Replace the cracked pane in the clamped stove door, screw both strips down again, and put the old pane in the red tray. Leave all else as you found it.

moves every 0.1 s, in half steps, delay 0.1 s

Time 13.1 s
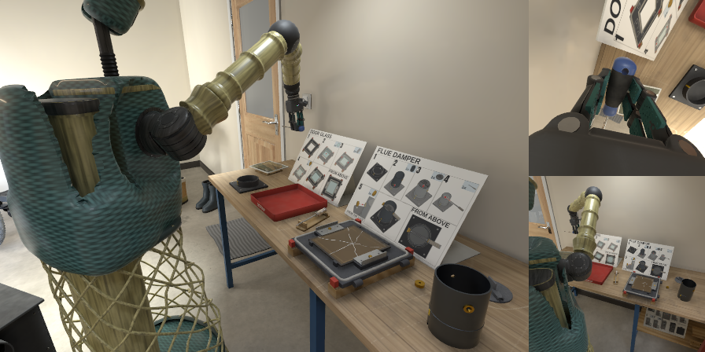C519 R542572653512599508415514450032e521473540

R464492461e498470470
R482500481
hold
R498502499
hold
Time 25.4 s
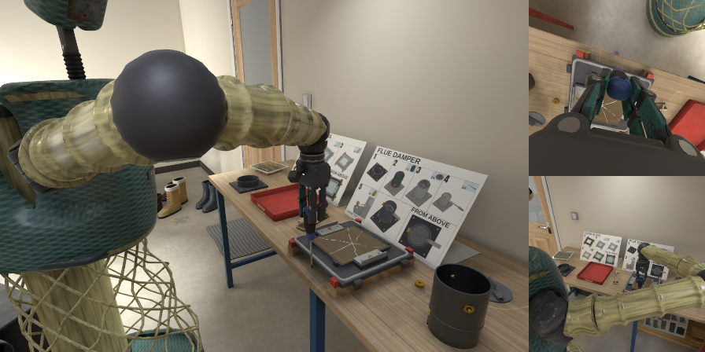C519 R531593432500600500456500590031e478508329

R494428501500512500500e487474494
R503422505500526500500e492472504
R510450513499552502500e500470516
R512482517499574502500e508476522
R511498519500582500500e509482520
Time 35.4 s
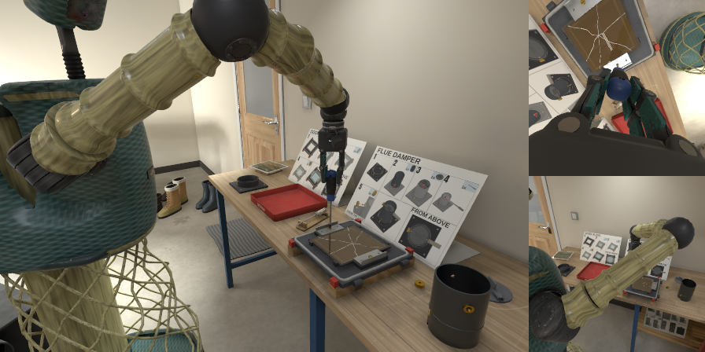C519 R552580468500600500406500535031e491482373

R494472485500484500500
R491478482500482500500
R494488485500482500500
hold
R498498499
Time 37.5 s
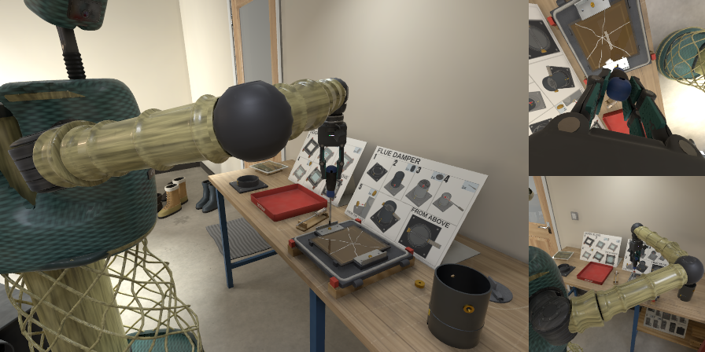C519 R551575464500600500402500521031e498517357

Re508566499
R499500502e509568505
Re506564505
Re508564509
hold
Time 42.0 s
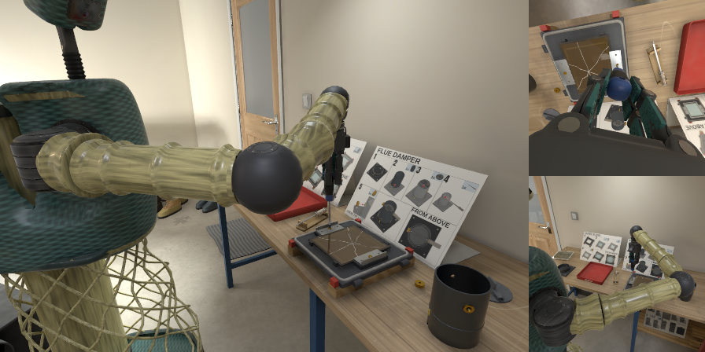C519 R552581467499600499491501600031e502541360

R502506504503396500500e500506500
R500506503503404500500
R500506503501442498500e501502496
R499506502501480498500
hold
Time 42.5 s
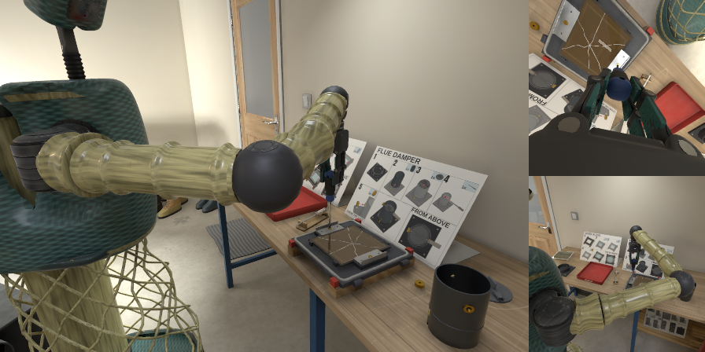C519 R552581467500600499426500567031e502540361

hold
R502496501
R502488501501508498500
R500488500501544498500e497460495
R496494499500582500500e497458495
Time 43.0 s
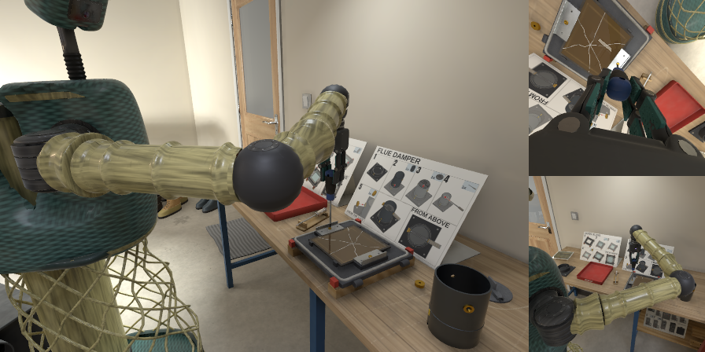C519 R552580467500600500430500571031e502540361

R496496499500598500500e498480496
R497498497500600500500e496492492
R498500496500602500500e498498496
R497498497500604500500
R497496500500604500500e500496500
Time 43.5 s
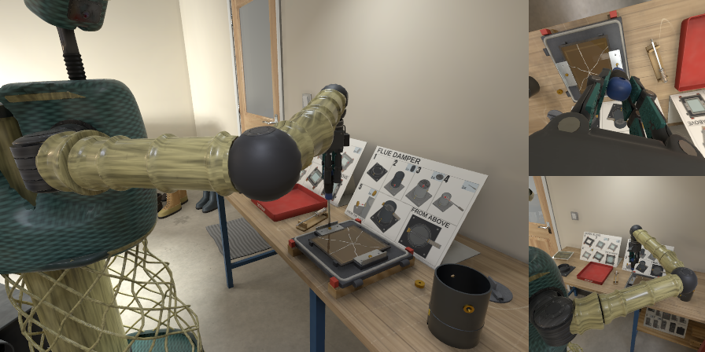C519 R551579467500600500515500599031e501534359

R496500502500604500500
R499502502500604500500e500498500
R500498500500604500500e500498500
R497500500500604503500e500498500
R496498502500604500500e500496500
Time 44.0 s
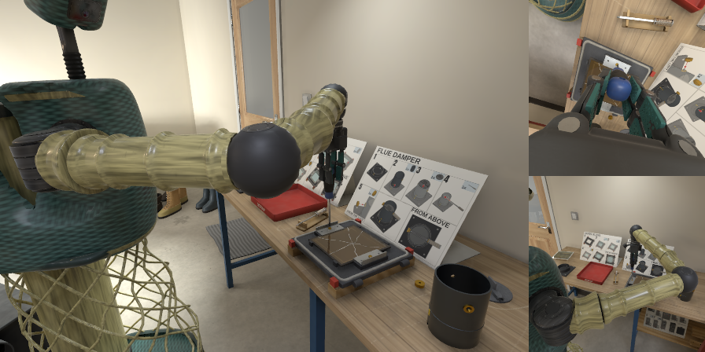C519 R551579467500600500590500543031e501533359

R499500502500604500500
R499500502500604500500e498490499
R499498502499604502500e500494503
R500498503500604500500e500494503
R500498503500604500500e500496500
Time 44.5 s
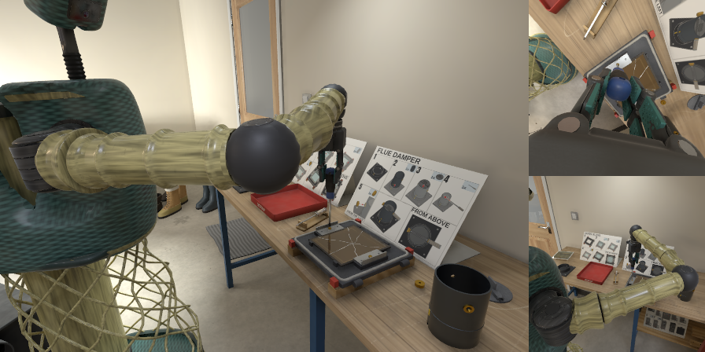C519 R551579467500600500586500449031e501531359

R499500502500604500500e500496500
R499500502500604500500e500490503
R500500503500606500500e498492499
R502498501500606500500e500492503
R502498501500604500500e500492503
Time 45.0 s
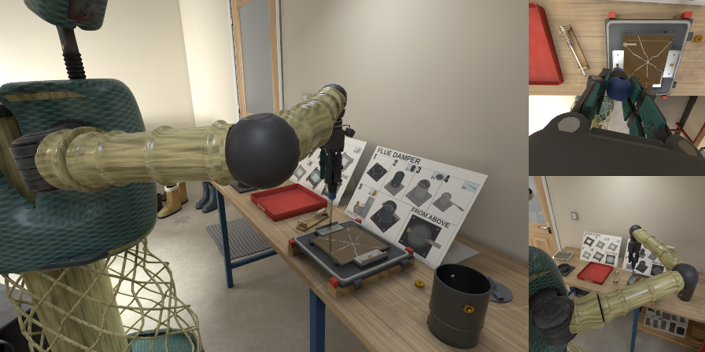C519 R551579467500600500505500400031e501529359

R500498500500604500500e498490499
R500500500500600500500e498492499
R500504500500564500500
R500510500500524500500
R502510501
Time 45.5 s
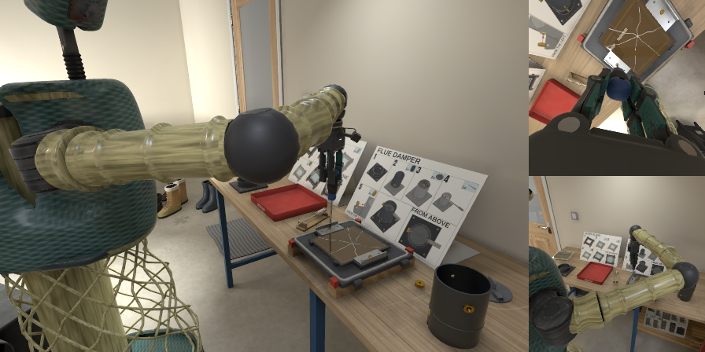C519 R551580467500600500434500425031e500527359

R499508502500496500500
R499506502500460500500e502508501
R499506502500420500500e501516498
R500506500500400500500
R498506499502394501500e500510497
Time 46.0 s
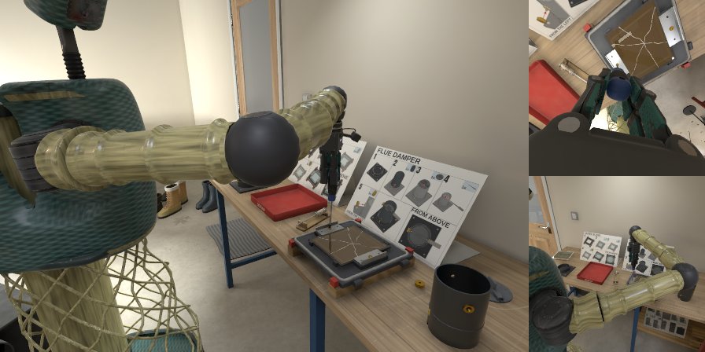C519 R551581468500600500466500406031e501528359

R498506499500394500500e500514497
R498506499500394500500e500512497
R500506500500394500500e500510497
R500506500500394500500e500510497
R500506500500392500500e500510497
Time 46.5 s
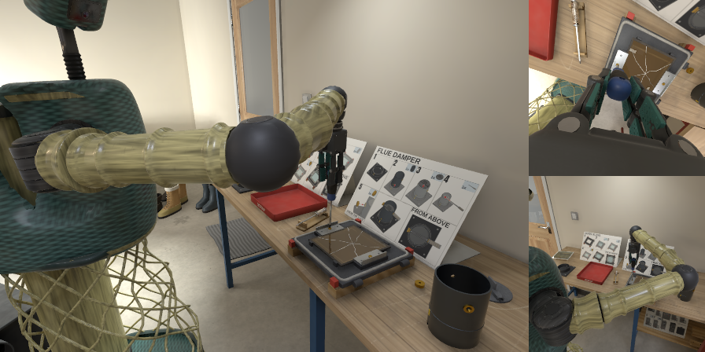C519 R551581467500600500559500420031e501530359

R500506500500392500500e500510497
R500506500502394501500e500510497
R500506500502394501500e500510497
R500506500502394501500e500510497
R500506500502394501500e500512497
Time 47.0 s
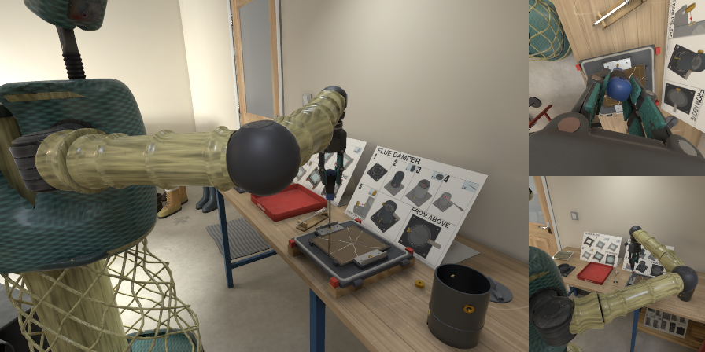C519 R551581467500600500600500505031e501532359

R500506500502396501500e500512497
R500506500500396500500e500512497
R500506500500396500500
R502506501500396500500e500504500
R502506501502394501500e500508500
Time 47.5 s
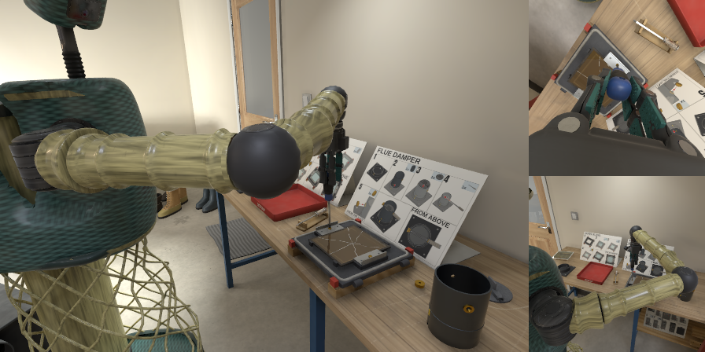C519 R551581467500600500553500585031e501533359

R500506503500394500500e500508500
R500504503500394500500e500510497
R500504503500392500500e500512497
R502504501502392501500
R499504502502398501500e500506500
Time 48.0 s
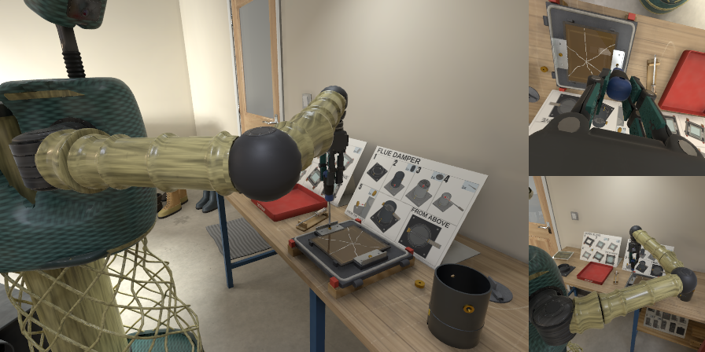C519 R551581467500600499458501591031e501534359

R499504502502430501500
R499504502502470501500
hold
hold
R499496502
R499488502502508501500
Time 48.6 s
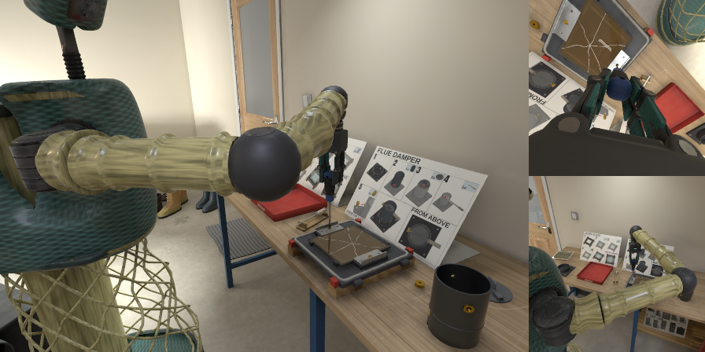C519 R551580467500600500425500566031e501534359

R499486502500544500500e500500500
R500490500500582500500
R498498499500600500500e500498500
R498500499500604500500
R498500499500604500500e500498500
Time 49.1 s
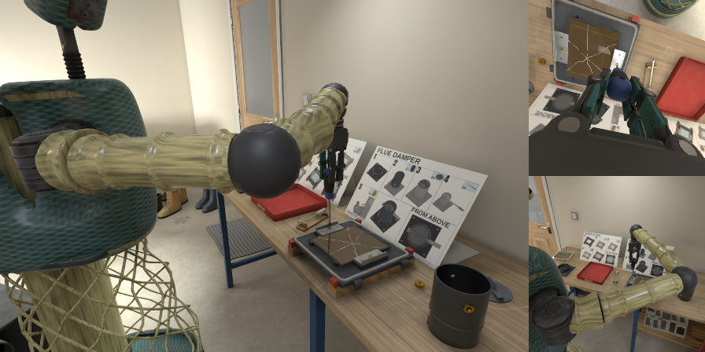C519 R551579467500600500468500595031e501533359

R500496500500604500500
R497500500499604502500e500498500
R499500502499604502500
R499502502500604500500e500498500
R499498502500604500500e500500500
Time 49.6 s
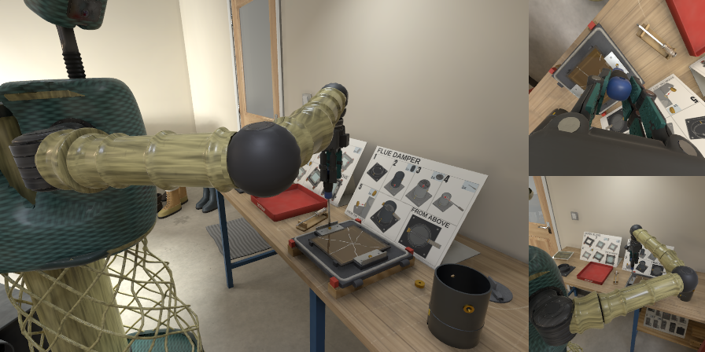C519 R551579467500600500560500580031e501532359

R497500500500604500500
R499500502500606500500e498490499
R500498503500606500500e500494503
R500498503499604502500e500494503
R499498502499604502500e500492503
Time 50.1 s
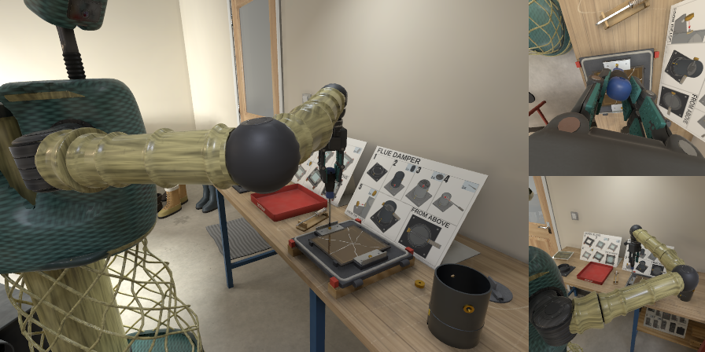C519 R551579467500600500600500493031e501530359

R499498502500604500500e500496500
R500498500500604500500e500496500
R500500500500604500500e498490499
R500502500499604502500e498492499
R502498501500604500500e500492503
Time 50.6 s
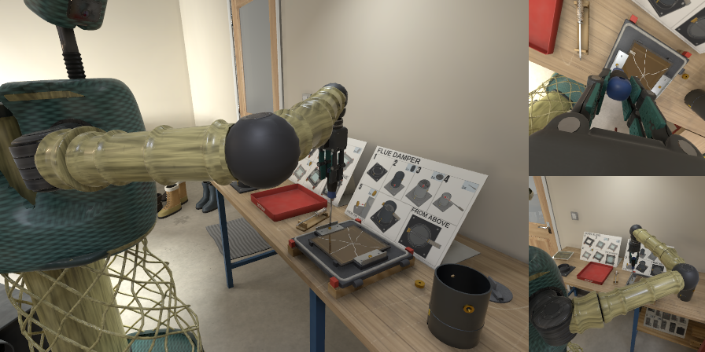C519 R551579467500600500550500414031e500528359

R502498501500604500500e500492503
R500498500500604500500e500492503
R500498500500604500500e498490499
R500500500500598500500e498490499
R500506500500562500500
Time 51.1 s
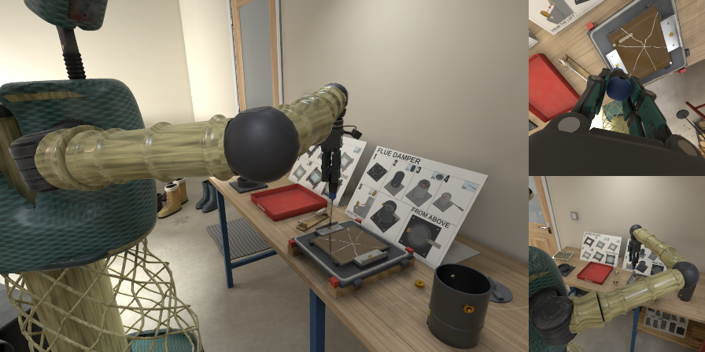C519 R551579467500600500456500410031e500526359

R500510500500522500500
R499510502
R499510502500492500500
R499506502500456500500e502510501
R499506502500418500500e501516498
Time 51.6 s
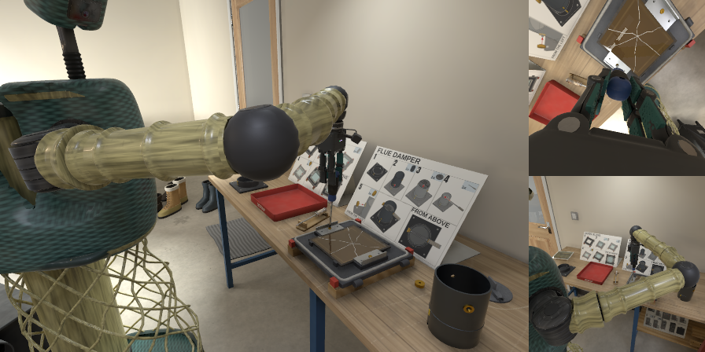C519 R551580467500600500435500424031e500526359

R500506500500398500500e501516498
R500506500500394500500
R500506500500394500500e500510497
R500506500500394500500e501518498
R500506500500394500500
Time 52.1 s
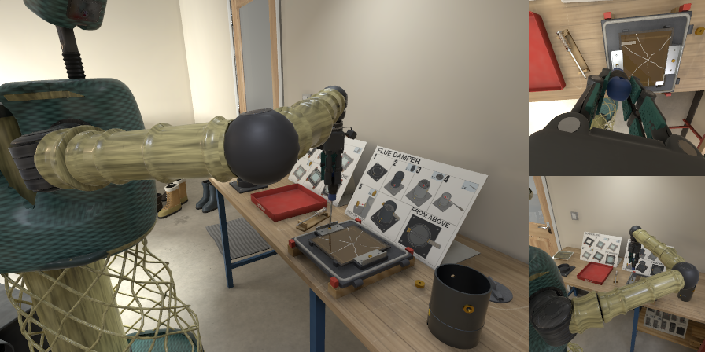C519 R551580467500600500517500401031e500528359

R500506500500394500500e500510497
R497506500501394498500
R500506500500394500500e500512497
R500506500500394500500e500512497
R500506500500394500500e500512497
